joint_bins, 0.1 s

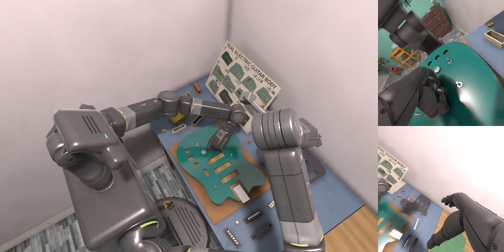R joints 106 39 -57 102 77 -112 55, 447 -183 1339, 0 0 -100, 100 0 0, 96, tips 15 -12 123, 21 106 124, 4 106 125, -13 107 122, -28 104 102. L joints 64 15 -77 56 93 -106 -132, 438 115 871, 0 0 -100, 99 12 0, 14, tips 17 -27 106, 17 -66 108, 6 -45 63, -9 -42 56, -22 -42 51. Torso joints 378. Base. Camera 126 -319 1890, 21 50 -84, 86 -51 -9

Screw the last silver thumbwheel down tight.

128 128 128 128 128 128 128 255 128 128 128 128 128 128 128 128 128 128 128 128 128 128 128 123 136 137 137 133 138 154 46 128 128 128 128 128 128 128 128 128 128 128 130 128 128 129 128 128 128 128
